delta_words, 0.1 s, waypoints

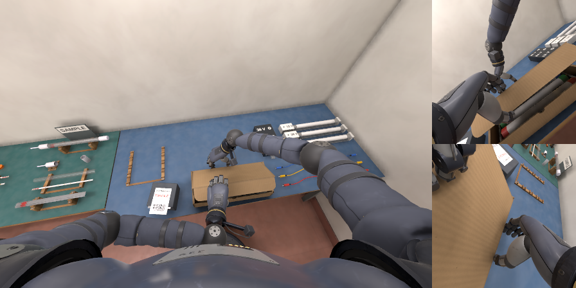R 23 746 375, 23 97 -3, -97 23 -2, 58, tips 14 10 124, 21 82 125, 4 84 125, -13 85 122, -27 87 109. L 31 650 213, 8 89 44, -5 44 -89, 61, tips 15 -9 124, 21 -84 125, 4 -84 125, -12 -85 122, -27 -86 109. Base. Head 0 56. Camera 1593, 0 82 57, 100 0 0

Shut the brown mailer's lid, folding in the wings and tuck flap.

R down 1 near 1 tipleft 1 close 1t501501500i501501500m500500500r500500500l500499500 L left 1 up 3 away 11 tipnear 10 tipleft 1 close 1t500499500i500500500m500500500r500499500l500500500 B500500500 E500500
